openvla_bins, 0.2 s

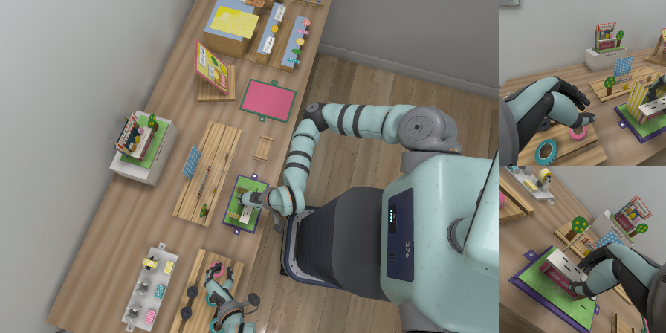R -2 125 917, -7 32 95, -95 -31 4, 24, tips 13 21 105, 18 57 105, 3 57 105. L -72 286 796, 19 -37 91, 95 29 -8, 15, tips 12 -26 105, 18 -53 105, 4 -53 105. Base. Camera 1809, 0 -28 -96

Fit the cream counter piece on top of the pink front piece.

129 128 128 134 111 132 27 128 128 128 128 128 128 128 128 128 128 128 128 128 128 128 48 128 128 128 128 128 128 128 128 128 128 128 128
